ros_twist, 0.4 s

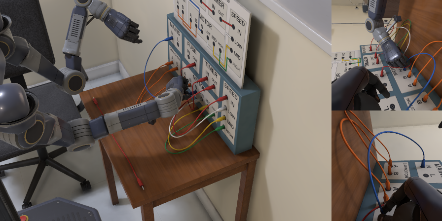R 665 12 73, 75 15 -64, -2 98 20, 0, tips 16 39 125, 16 54 126, 7 43 69, -10 40 62, -21 40 55. L 557 214 234, 76 1 -64, -1 100 0, 12, tips 15 -28 125, 15 -66 125, 6 -44 74, -10 -40 66, -21 -39 60. Base. Camera 137 -1064 1120, 27 67 -69, 91 -41 -3

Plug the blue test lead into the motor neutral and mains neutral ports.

right_twist: {linear: {x: 0.011, y: 0.002, z: 0.004}, angular: {x: 0.00, y: 0.00, z: 0.00}}
right_gripper: {position: 0.000}
right_thumb: {thumb_x: 0.000, thumb_y: 0.000, thumb_z: 0.000}
right_index: {index_x: 0.000, index_y: 0.000, index_z: 0.000}
right_middle: {middle_x: 0.000, middle_y: 0.000, middle_z: -0.008}
right_ring: {ring_x: 0.000, ring_y: 0.003, ring_z: -0.010}
right_little: {little_x: -0.001, little_y: 0.001, little_z: -0.006}
left_twist: {linear: {x: 0.000, y: 0.001, z: 0.000}, angular: {x: 0.00, y: 0.00, z: 0.00}}
left_gripper: {position: 0.012}
left_thumb: {thumb_x: 0.000, thumb_y: 0.000, thumb_z: 0.000}
left_index: {index_x: 0.000, index_y: 0.000, index_z: 0.000}
left_middle: {middle_x: 0.000, middle_y: 0.000, middle_z: 0.000}
left_ring: {ring_x: 0.000, ring_y: 0.000, ring_z: 0.000}
left_little: {little_x: 0.000, little_y: 0.000, little_z: 0.000}
cmd_vel: {linear: {x: 0.000, y: 0.000}, angular: {z: 0.000}}
